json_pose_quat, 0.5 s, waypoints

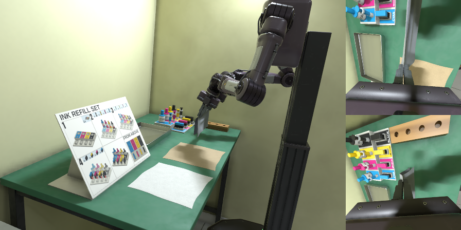R 357 -217 169, 37 -2 -93, -93 5 -37, 2. L 367 -6 169, 37 -2 -93, -93 5 -37, 2. Base. Camera 95 1335 499, 29 -92 -25, -94 -32 9
{"right": {"position": [0.357, -0.217, 0.169], "rotation": [0.133, -0.674, 0.714, -0.136], "gripper": 0.002}, "left": {"position": [0.367, -0.006, 0.169], "rotation": [0.132, -0.674, 0.714, -0.137], "gripper": 0.002}, "base": [0.000, 0.000, 0.000]}

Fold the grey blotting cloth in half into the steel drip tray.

{"right": {"position": [0.361, -0.211, 0.169], "rotation": [0.129, -0.674, 0.714, -0.138], "gripper": 0.000}, "left": {"position": [0.371, 0.000, 0.168], "rotation": [0.129, -0.675, 0.713, -0.138], "gripper": 0.000}, "base": [0.054, 0.096, -0.035]}
